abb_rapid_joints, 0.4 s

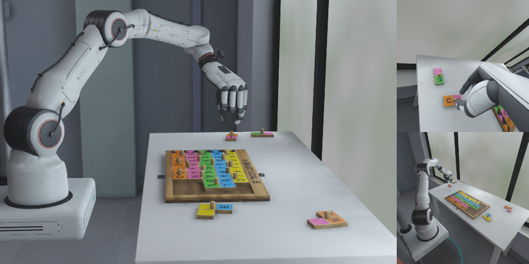R joints -49 41 62 -68 100 71, 606 430 66, 0 0 -100, 71 -71 1, 7, tips 21 46 176, 22 87 178, 9 62 105, -14 57 94, -30 55 84. Torso joints 304. Base. Camera 384 -1474 448, 6 97 -22, 100 -6 0
MoveAbsJ [-49.5,40.6,61.9,-68.1,99.6,70.6], vmax, fine, tool0;
g_MoveTo 6.7;
Set_thumb [21.0,46.5,176.2];
Set_index [22.2,86.7,177.9];
Set_middle [9.2,62.2,105.1];
Set_ring [-13.8,57.0,94.0];
Set_little [-30.1,55.3,84.3];
Set_torso [304.0];
Set_base [0.0,0.0,0.0];

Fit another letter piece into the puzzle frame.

MoveAbsJ [-49.3,40.6,62.6,-67.3,97.9,71.8], vmax, fine, tool0;
g_MoveTo 6.9;
Set_thumb [21.1,46.2,176.3];
Set_index [21.8,86.3,177.8];
Set_middle [9.1,62.2,105.2];
Set_ring [-13.9,57.0,93.2];
Set_little [-29.9,55.6,83.7];
Set_base [-0.1,0.1,0.0];
